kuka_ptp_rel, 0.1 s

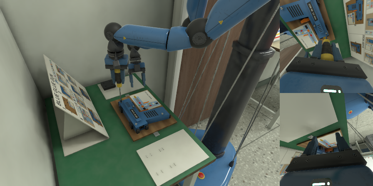R joints 28 -6 82 28 -87 -112, 366 -247 827, 9 49 -87, -98 18 0, 60. L joints -40 34 57 0 -92 -76, 502 -136 963, 0 0 -100, 90 -43 0, 30. Torso joints 832. Base. Camera 660 542 1432, -28 -73 -62, -93 37 -1

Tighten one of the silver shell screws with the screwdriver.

L: PTP_REL {A1 0.01, A2 -0.09, A3 0.15, A4 0.02, A5 -0.09, A6 -12.58}
L: GRIP(0.0)
